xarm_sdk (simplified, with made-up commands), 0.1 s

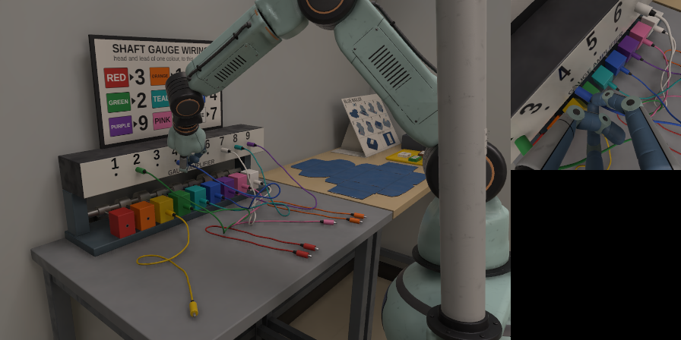R 607 77 1028, 49 -42 -77, -87 -22 -44, 13, tips 0 27 100, 6 -2 141, -10 1 143. Base. Camera -174 737 1295, 62 -74 -27, -77 -64 1
arm.set_servo_cartesian([607.0, 77.3, 1028.1, -150.3, -28.2, -90.8])
arm.set_gripper_position(76)
arm.move_thumb(0.0, 27.4, 100.0)
arm.move_index(5.7, -1.7, 140.7)
arm.move_middle(-9.8, 0.6, 143.2)
base.move(0.0, 0.0, 0.0)

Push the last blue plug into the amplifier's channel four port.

arm.set_servo_cartesian([608.5, 75.9, 1029.0, -149.7, -28.3, -91.1])
arm.set_gripper_position(53)
arm.move_thumb(0.0, 27.3, 100.1)
arm.move_index(-6.2, -1.9, 133.9)
arm.move_middle(4.2, -0.9, 135.4)
